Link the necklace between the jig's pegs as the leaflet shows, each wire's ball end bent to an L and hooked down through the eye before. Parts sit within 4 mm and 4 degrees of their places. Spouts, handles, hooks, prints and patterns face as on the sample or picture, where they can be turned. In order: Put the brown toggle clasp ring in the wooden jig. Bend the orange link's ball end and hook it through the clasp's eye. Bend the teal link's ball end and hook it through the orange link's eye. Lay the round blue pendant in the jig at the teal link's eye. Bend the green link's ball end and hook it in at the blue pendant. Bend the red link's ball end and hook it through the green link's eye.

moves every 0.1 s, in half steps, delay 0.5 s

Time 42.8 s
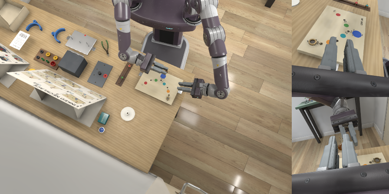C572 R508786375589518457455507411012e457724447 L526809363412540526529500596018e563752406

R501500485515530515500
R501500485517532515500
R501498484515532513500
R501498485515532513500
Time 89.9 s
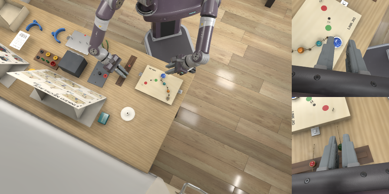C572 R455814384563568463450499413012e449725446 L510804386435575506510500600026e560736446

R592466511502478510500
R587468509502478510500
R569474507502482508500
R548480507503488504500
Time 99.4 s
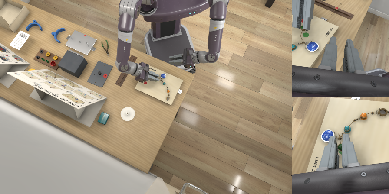C572 R496816379576565493491500400012e465731432 L514805401409541510511500599018e569739450

R500506502
R501506504
R501506504
R500508502
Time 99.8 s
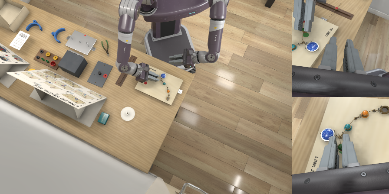C572 R496818380576565494491500400012e465732431 L514805401409541510511500599018e569739450

R500508502
R500506502
hold
hold
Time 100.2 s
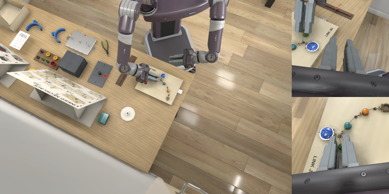C572 R496820380576565493491500400012e465733431 L514805401409541510511500599018e569739450

R500500502500498500510 L488496492500500492500
R500498502500498500507 L474496481499500482504
R500486502 L459496469497500472500
R499474504500502500500 L450496461495498466503
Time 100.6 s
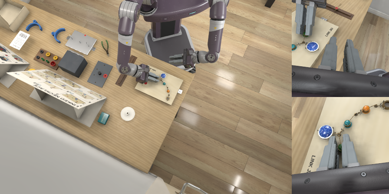C572 R496821380576565493491500400012e465734430 L514805401409541510511500599018e569739450

R477472517500510502500 L447494459495498462500
R450474528501520504503 L449492459495500462500
R430484538501528506500 L459494469496500470500
R419496544501532506500 L473496479496498480500
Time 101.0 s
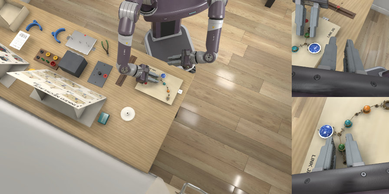C572 R495821380576565494492501400019e465734430 L510805398414549509511500599022e565737449

R415502547502532508500 L488496488498498490500
R417502547502532508504 L495498497
R418502549503532507500 L500498500498500498500
R417502547503530507500
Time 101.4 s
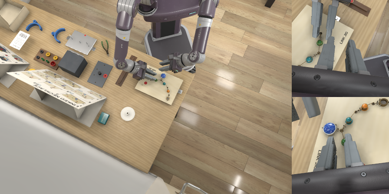C572 R488816384574566486481500402022e461726438 L498804389430571508511500599025e554738447

R434502537501524506500
R456502525501518504500
R476502515503510504500
R491500508
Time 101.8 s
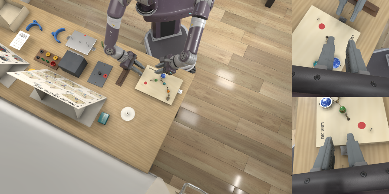C572 R469816394565569469457500410026e454721450 L495804387435576507510500599025e552739446

R498498502
hold
hold
hold
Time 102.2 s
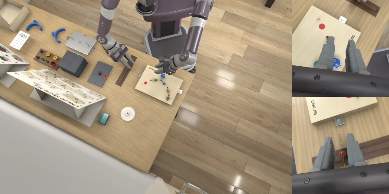C572 R457817401557572459442499419026e451720456 L495804387435576506510501599025e552739446

R501510506
R502522508498502500500
R501524506
R501518504500500502500
